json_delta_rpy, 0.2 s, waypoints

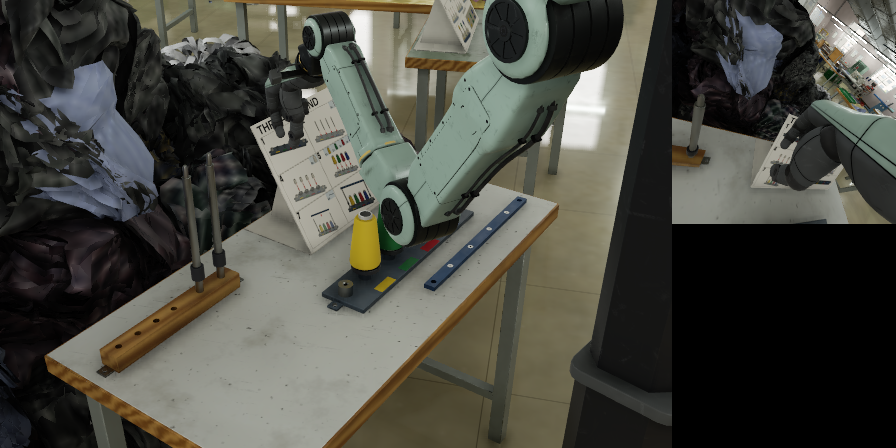R 698 -174 1067, 3 -1 -100, 97 -26 4, 17, tips 20 31 148, 20 82 150, 8 52 89, -13 48 80. Camera -336 761 1695, 60 -62 -51, -72 -69 -1

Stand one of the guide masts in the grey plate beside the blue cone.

{"arm": {"position": {"x": 15.3, "y": 47.5, "z": 12.8}, "rotation": {"roll": 0.2, "pitch": 0.1, "yaw": 0.1}, "grip": 0.12, "thumb": {"thumb_x": -0.2, "thumb_y": 2.4, "thumb_z": -0.4}, "index": {"index_x": 0.0, "index_y": -4.1, "index_z": -0.1}, "middle": {"middle_x": -0.3, "middle_y": -0.1, "middle_z": 0.3}, "ring": {"ring_x": 0.0, "ring_y": 0.1, "ring_z": 0.7}}}
